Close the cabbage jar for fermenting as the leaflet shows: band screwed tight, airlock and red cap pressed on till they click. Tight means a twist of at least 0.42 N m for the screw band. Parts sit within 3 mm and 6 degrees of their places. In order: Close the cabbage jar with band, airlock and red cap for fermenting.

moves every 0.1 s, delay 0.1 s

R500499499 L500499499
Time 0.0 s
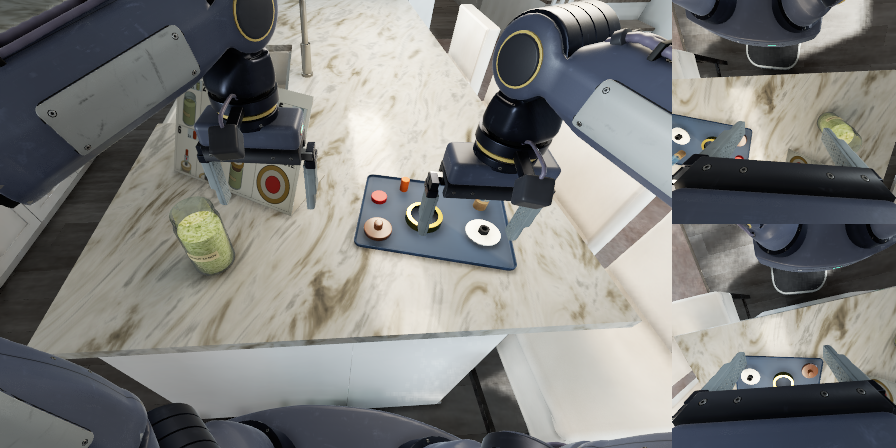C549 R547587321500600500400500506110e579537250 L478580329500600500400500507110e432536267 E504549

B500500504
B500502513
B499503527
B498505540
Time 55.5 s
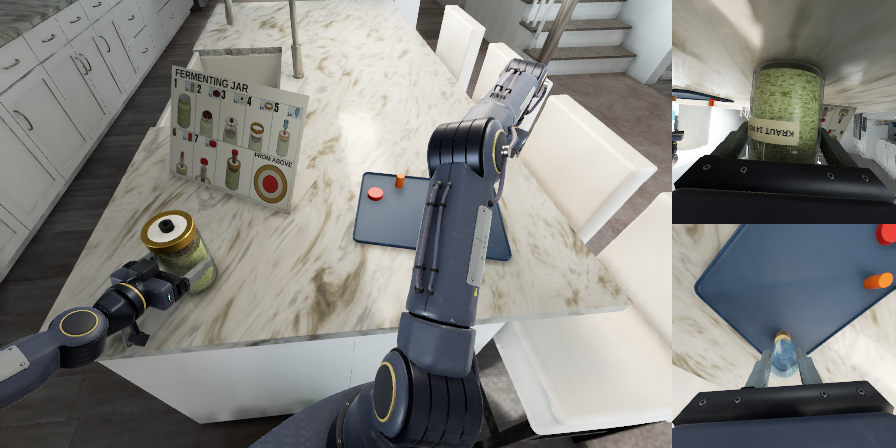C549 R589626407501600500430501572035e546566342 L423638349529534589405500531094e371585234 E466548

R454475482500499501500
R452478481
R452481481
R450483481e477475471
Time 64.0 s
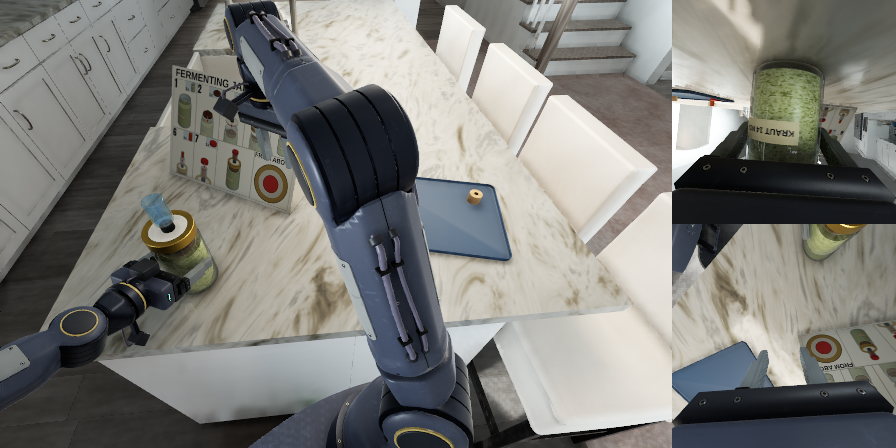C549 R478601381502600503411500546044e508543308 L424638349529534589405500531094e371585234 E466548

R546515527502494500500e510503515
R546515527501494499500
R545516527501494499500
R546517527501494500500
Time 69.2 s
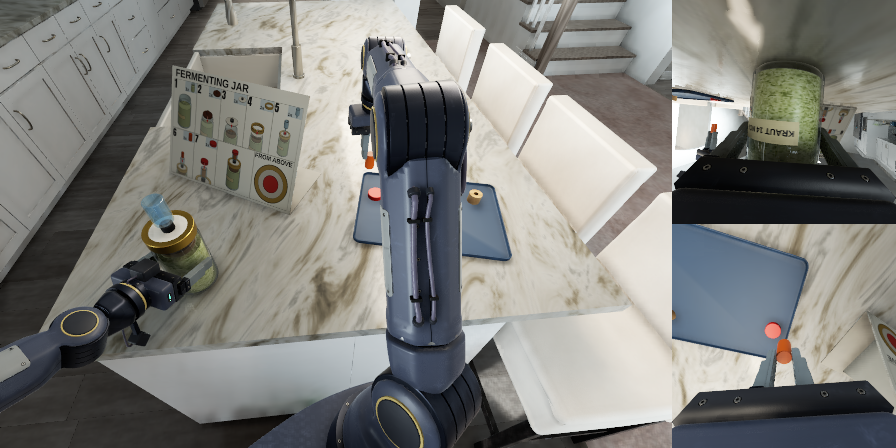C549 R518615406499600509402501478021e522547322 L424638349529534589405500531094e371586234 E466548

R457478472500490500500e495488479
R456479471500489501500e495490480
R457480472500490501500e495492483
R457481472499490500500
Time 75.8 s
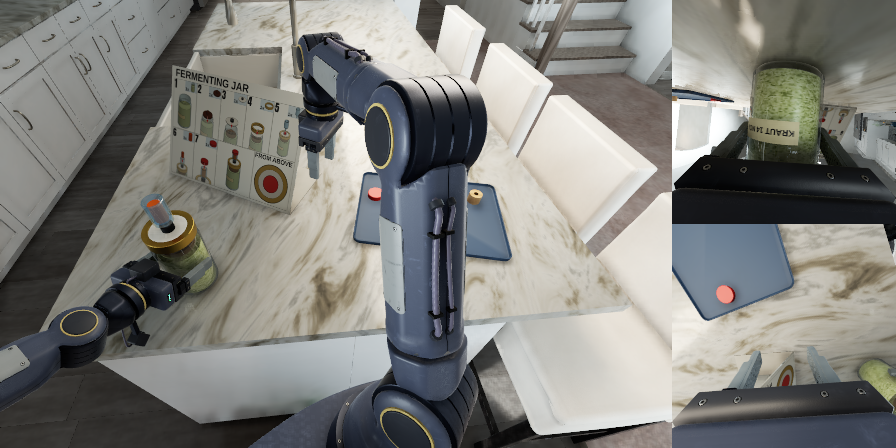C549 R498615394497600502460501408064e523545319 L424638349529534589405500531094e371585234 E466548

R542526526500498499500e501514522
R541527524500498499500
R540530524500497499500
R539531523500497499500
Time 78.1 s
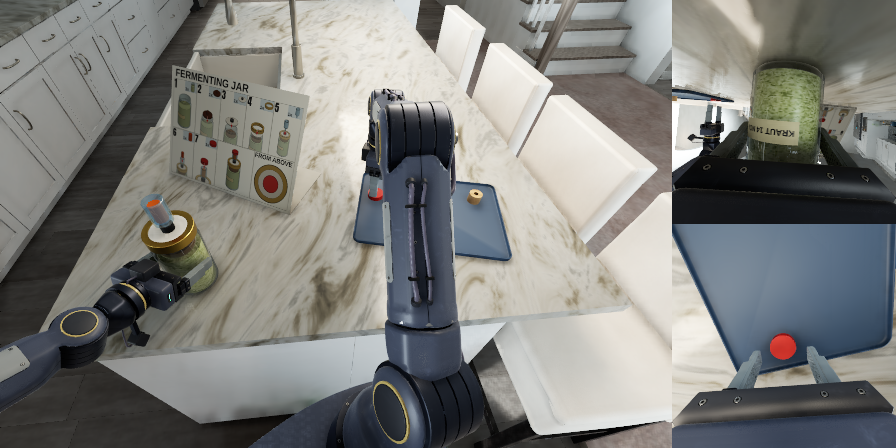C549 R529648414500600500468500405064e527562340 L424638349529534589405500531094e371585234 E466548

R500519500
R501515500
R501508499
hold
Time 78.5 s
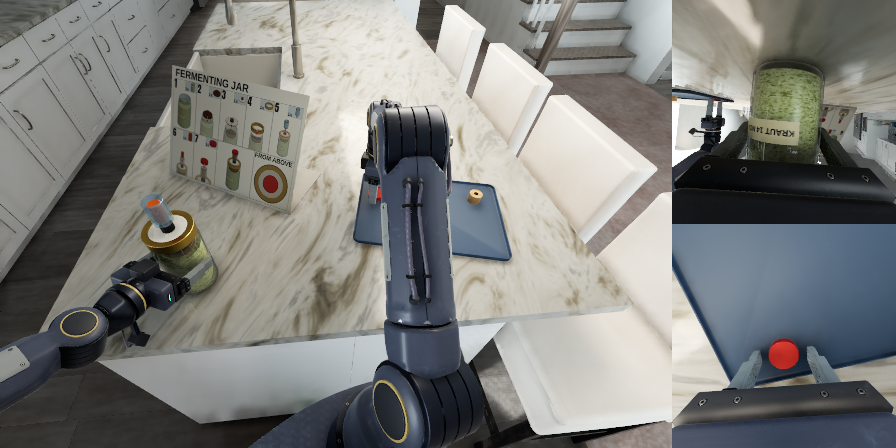C549 R529655414500600500468500405064e527564342 L424638349529534589405500531094e371585234 E466548

hold
R500498499500500500469
hold
R500499499
hold
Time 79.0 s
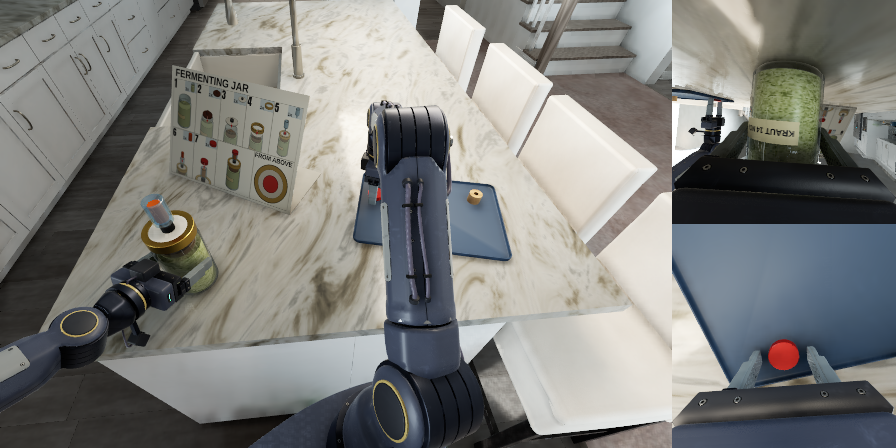C549 R529655414500600500468500405064e527564342 L424638349529534589405500531094e371585234 E466548

hold
hold
hold
hold
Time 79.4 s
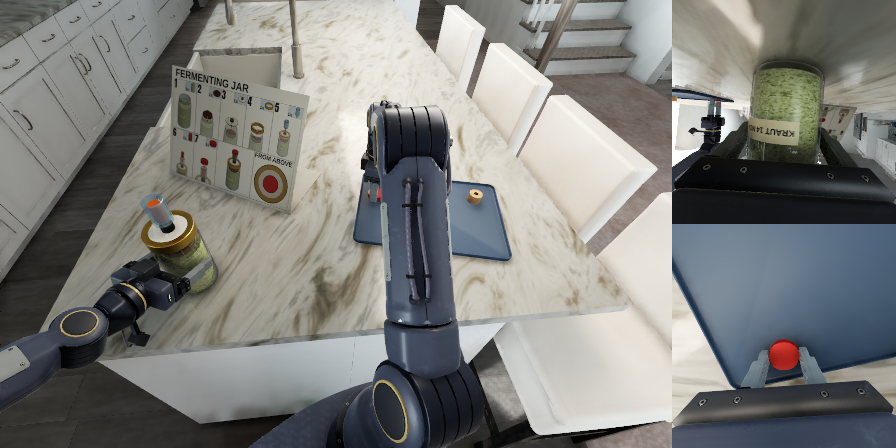C549 R529655414500600500468500405042e527564342 L424638349529534589405500531094e371585234 E466548

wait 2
R497482497
R493465494501501500500e495486488
R484453489
R475455483500501500500
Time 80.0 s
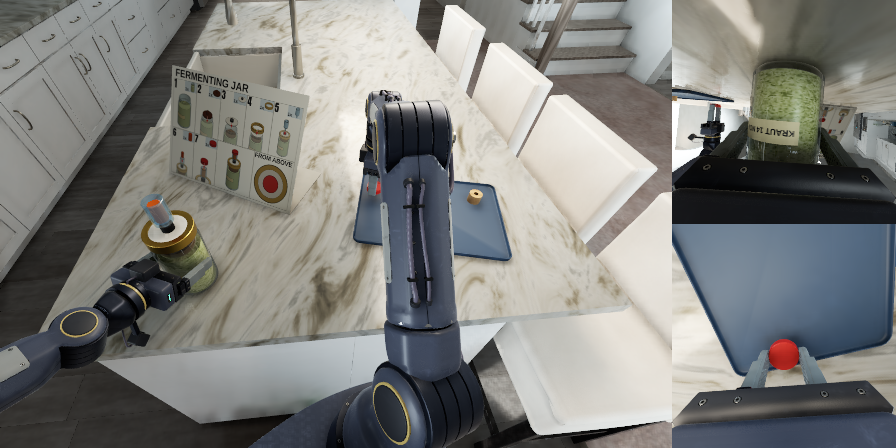C549 R525643412500600501467501405042e526559337 L424638349529534589405500531094e371586234 E466548

R468457479
R464461476
R461465474499501500500
R459467473
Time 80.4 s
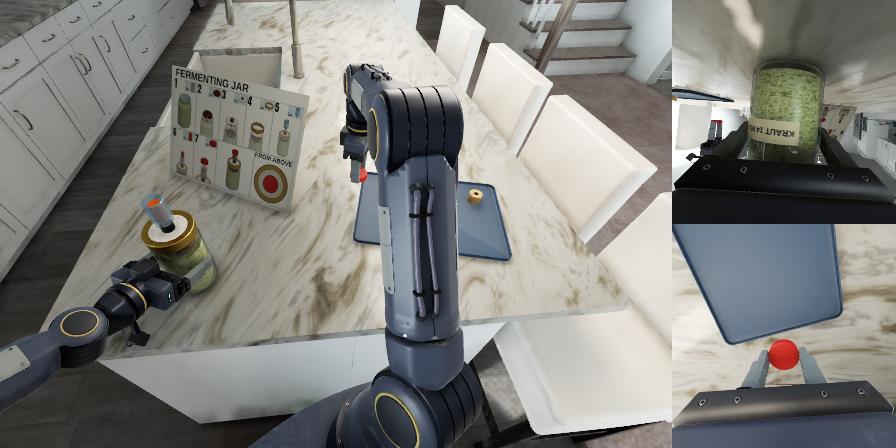C549 R511627403500600501466501406042e523550327 L424638349529534589405500531094e371586234 E466548

R459470473
R457471471
R458475472500501500500
R456475472
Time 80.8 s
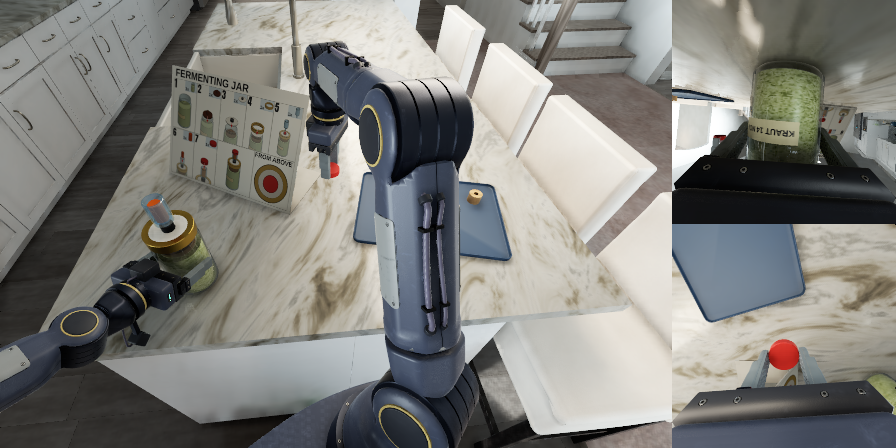C549 R493615391500600501466501406042e520545318 L424638349529534589405500531094e371586234 E466548

R457476471e486494485
R455477470
R454478470499501500500
R456480471
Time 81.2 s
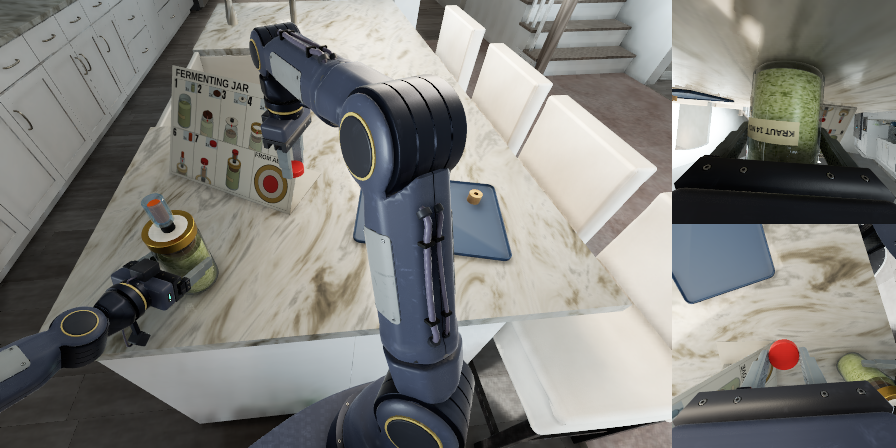C548 R474605379501600501465501406042e515543312 L424638349529534589405500531094e371586234 E466548

R455480470
R455482470
R455483470500501501500
R455484470
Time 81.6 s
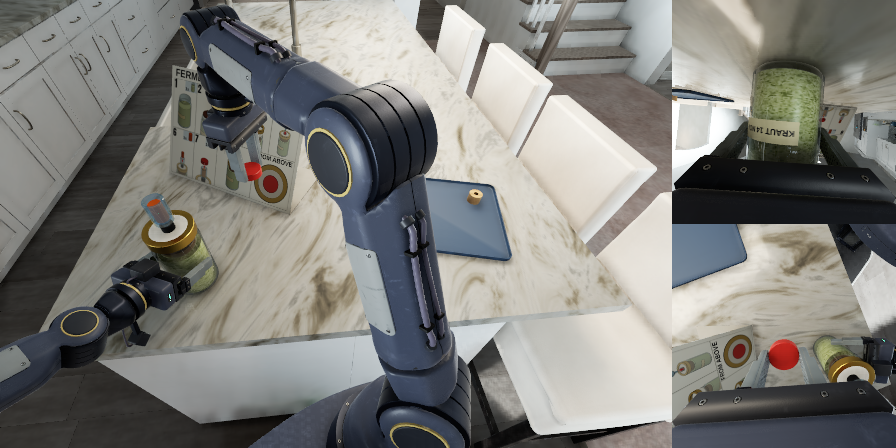C549 R455598367500600500464500407042e507543308 L424638349529534589405500531094e371586234 E466548

R453484469500501500500
R453486469
R453488469
R455491470500501501500
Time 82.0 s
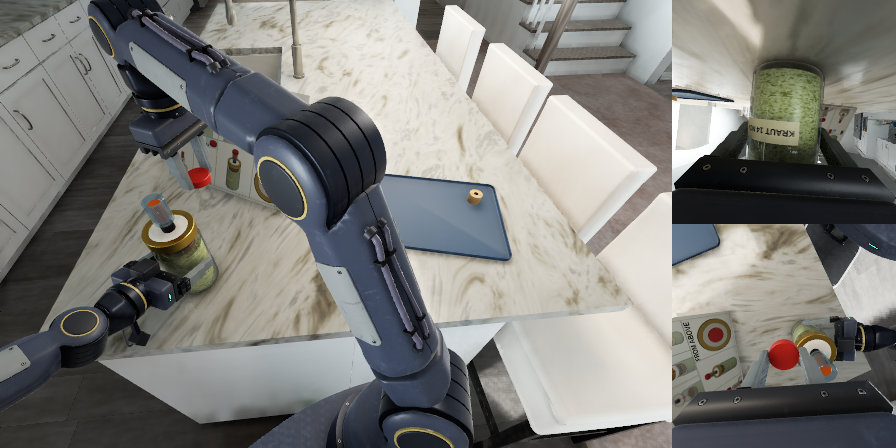C548 R435592354501600500463501407042e495547306 L424638349529534589405500531094e371586234 E466548

R464498476e471513493
R474503482e478511494
R486504490
R496503496
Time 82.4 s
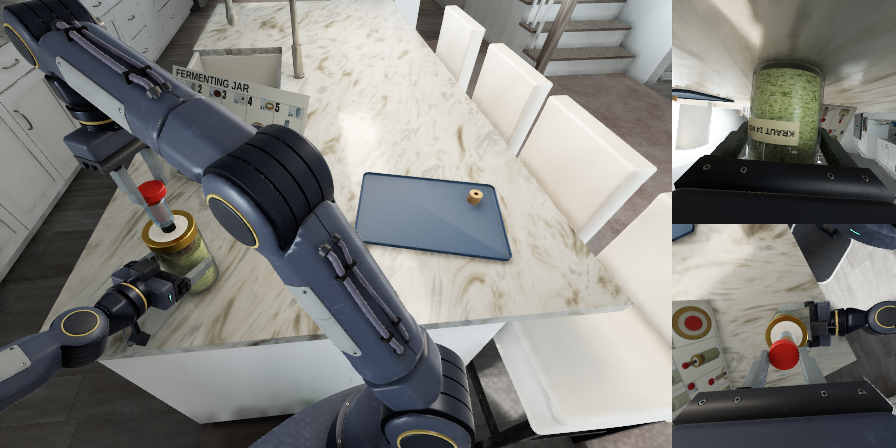C548 R423592347500600500462500408042e487551303 L424638349529534589405500531094e372585235 E466548

hold
R502500500
hold
hold
hold
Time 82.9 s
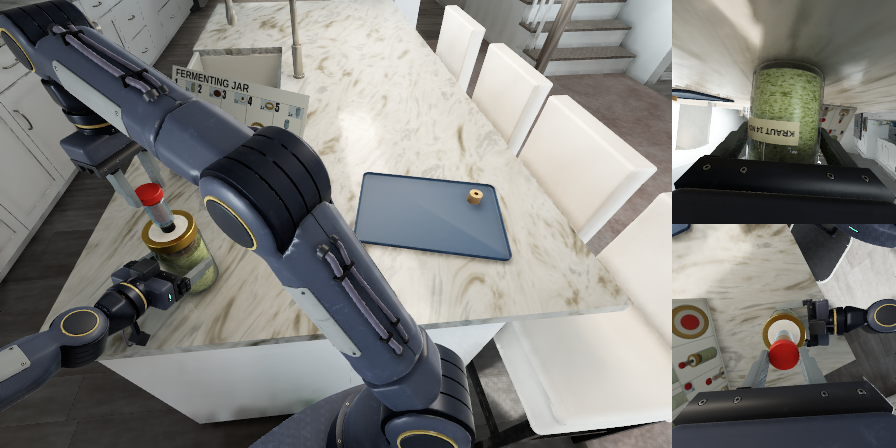C548 R423593347500600500462500408042e487551303 L424638349529534589405500531094e371586234 E466548

hold
R502500499
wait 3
R502503499
R502506499
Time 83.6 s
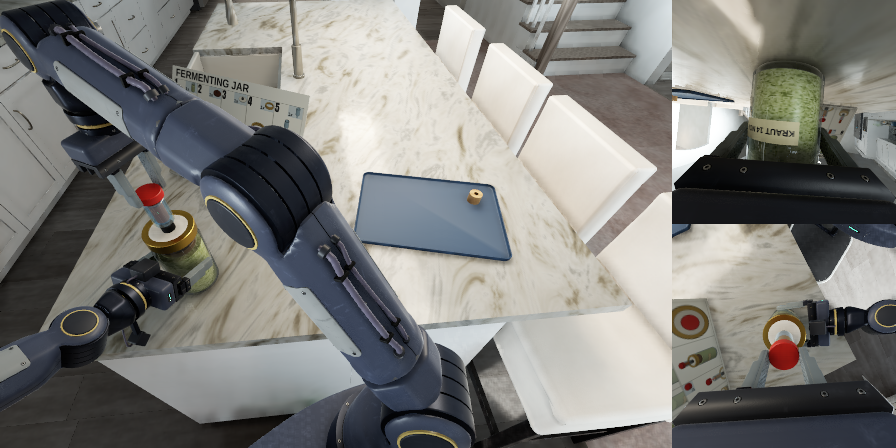C548 R424593347500600500462500408042e487551303 L424638349529534589405500531094e371586234 E466548

R501507499
R501507500
hold
R502502499
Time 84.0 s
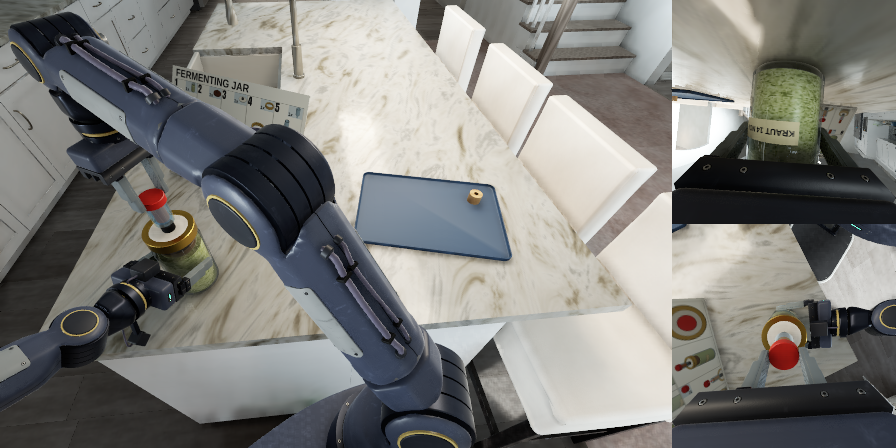C548 R423596347500600500462500407042e488550302 L424638349529534589405500531094e372585234 E466548

hold
hold
R502502499
R502504499
R502505499
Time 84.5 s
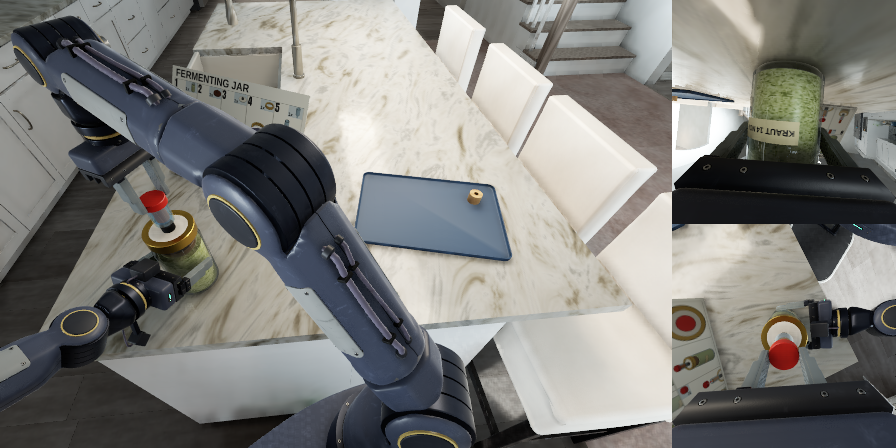C548 R423597347499600501462500407042e488550302 L424638349529534589405500531094e372585235 E466548

R502507499
R502508499
hold
R502505499
R502502499
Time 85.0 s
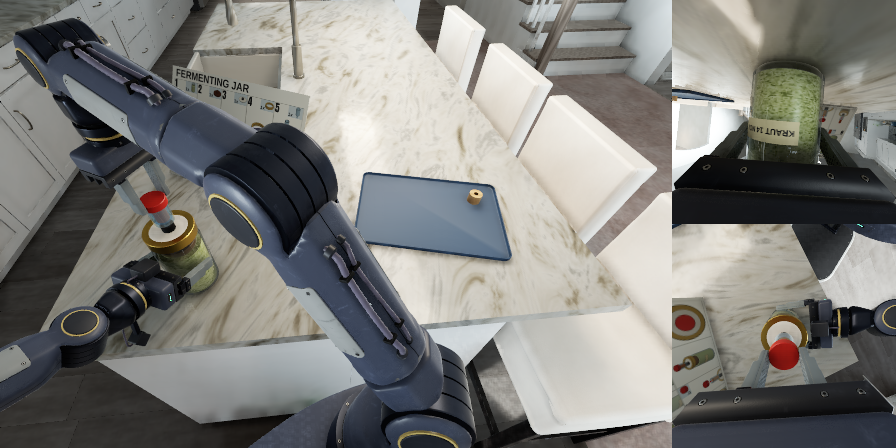C548 R423597347499600501462500407042e488550302 L424638349529534589405500531094e371586235 E466548

R502499499
R503496499
hold
hold
R502497499500500500514 L500499499500500500517
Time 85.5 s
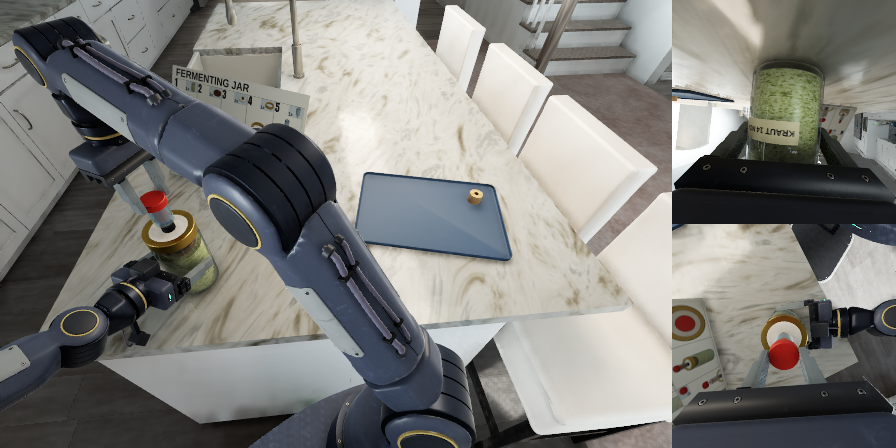C549 R424597346500600500462500407042e488550302 L424637349529534589405500531094e372585234 E466548

R502498499
R502499499
hold
hold
hold
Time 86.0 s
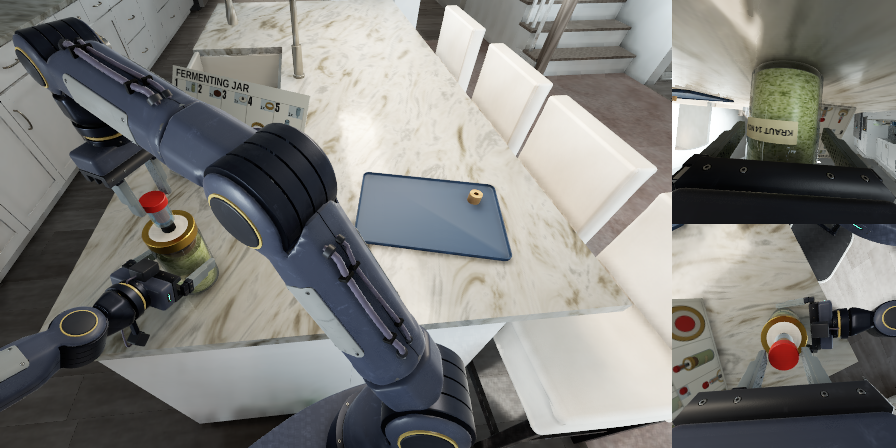C548 R424597346500600500462500408056e488550302 L424637349529534589405500531110e372585234 E466548

L502500500
hold
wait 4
L502499500
hold
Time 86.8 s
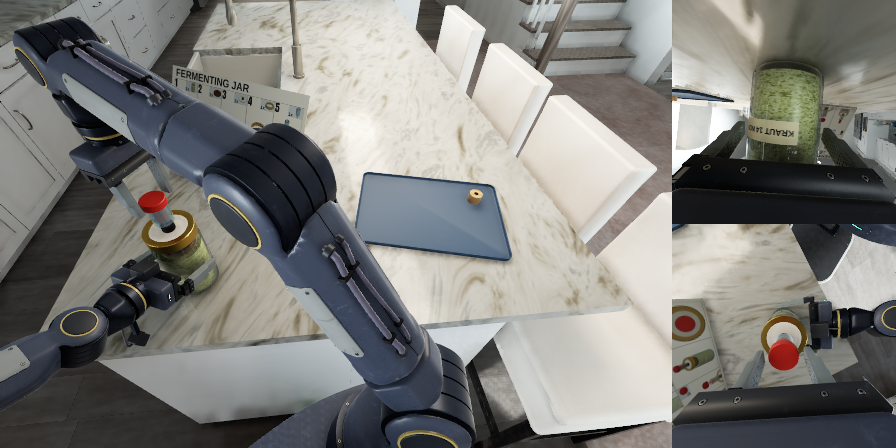C548 R424597346500600500462500407056e488550303 L424638349529534589405500531110e372585235 E466548

R502499500 L502499500
hold
hold
R504486497 L497499486
R509474494 L492498471
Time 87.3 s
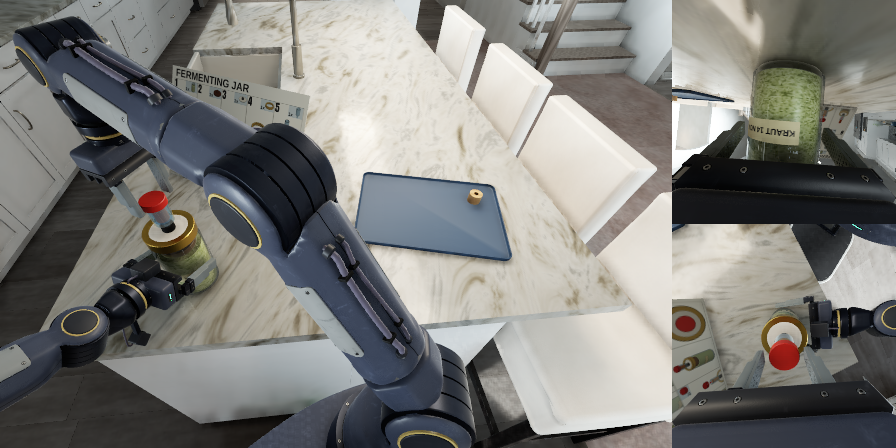C549 R424595346500600500462500408056e488550302 L424638347529534589405500531110e371585232 E466548

R520472486 L488495460
R532477479 L487492456
R539482475 L487488455
R538488476 L489486459
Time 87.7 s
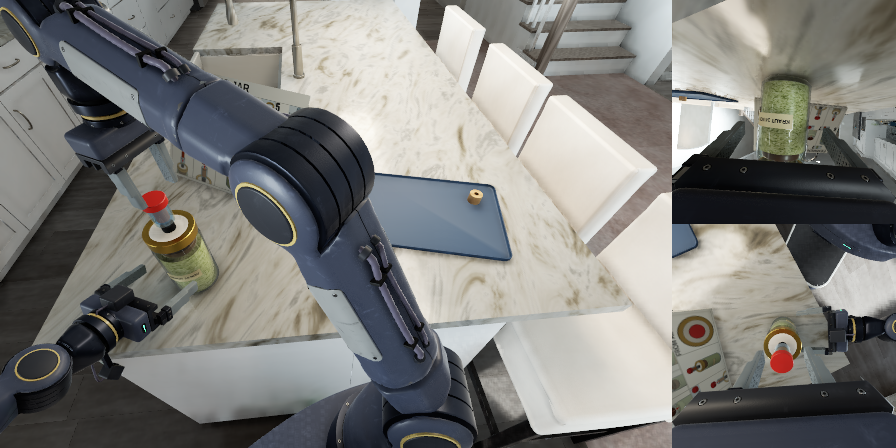C548 R435585339499600500462500407056e500542297 L418634330529534589405500531110e371584212 E466548

R531493482500500499500 L491487468
R523495487 L494488478
R512497493 L497493489
hold
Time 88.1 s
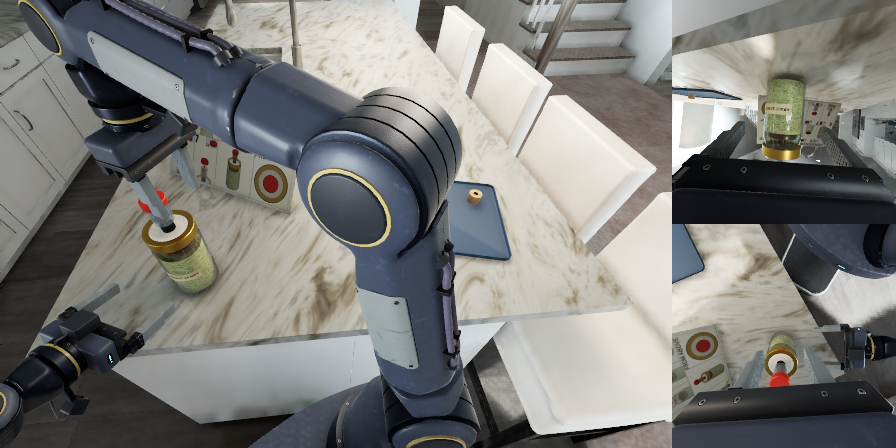C548 R444583333500600500462500408056e511537294 L415630320529534589405500531110e375583198 E466548

hold
hold
hold
hold
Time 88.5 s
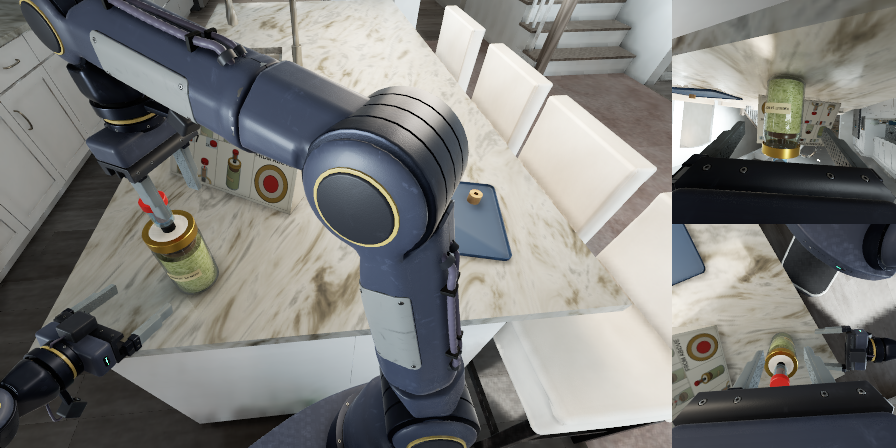C548 R444583333500600500462500408056e511537293 L415630320529534589405500531110e375583197 E466548

hold
hold
hold
hold
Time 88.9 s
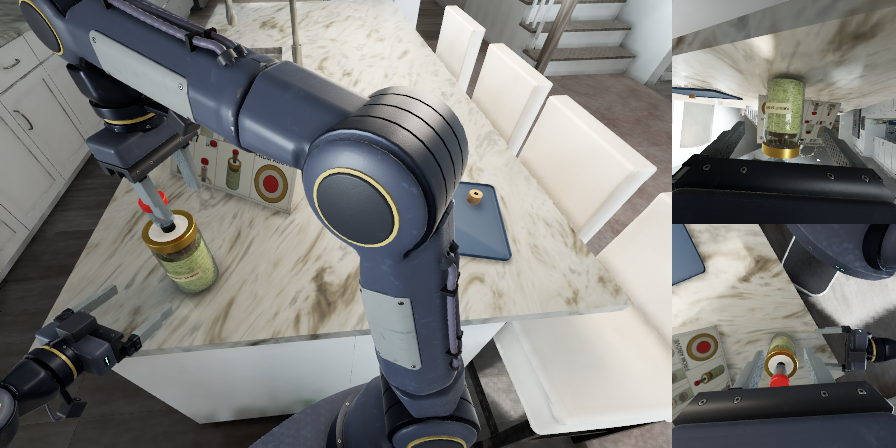C548 R444583333500600500462500407056e511537293 L415630320529534589405500531110e375583197 E466548

hold
hold
hold
hold
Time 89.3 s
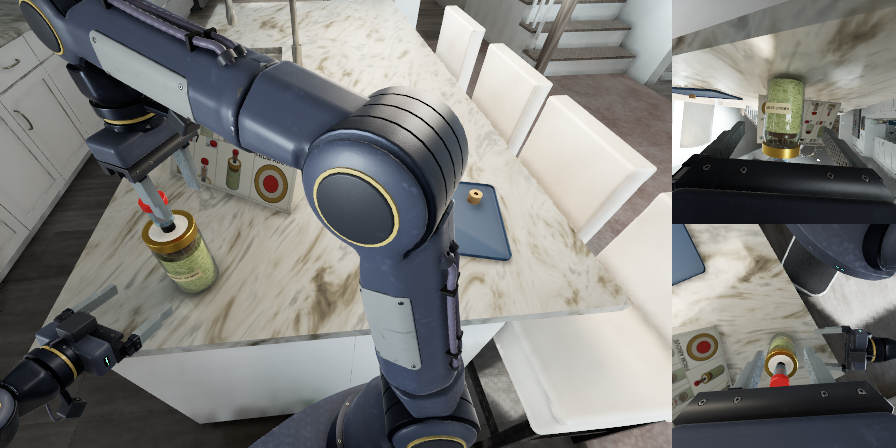C548 R444583333500600500462500407056e511537293 L415630320529534589405500531110e375583197 E466548

done
